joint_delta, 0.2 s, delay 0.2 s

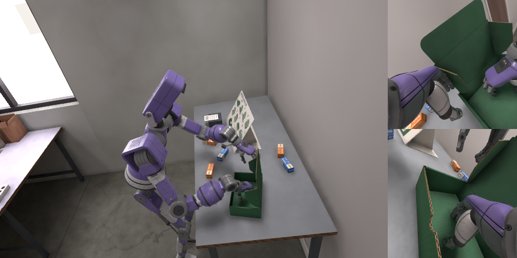R joints 41 18 -25 96 32 -69 -18, 511 -82 18, 5 -5 -100, 73 69 0, 50, tips 15 15 125, 21 81 125, 4 78 125, -12 80 122. L joints 56 21 -36 110 23 -80 24, 542 53 157, 14 -6 -99, -93 34 -15, 52, tips 15 -13 124, 20 -79 125, 4 -80 125, -13 -81 121. Torso joints 467. Base. Camera 591 -1044 1226, -24 78 -58, 97 18 -17

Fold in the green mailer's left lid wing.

R494499499488498514495501t503501500i500503500m500500500 L470449465494346552571501t501500500i502498500m500500500r500500500 B500500500
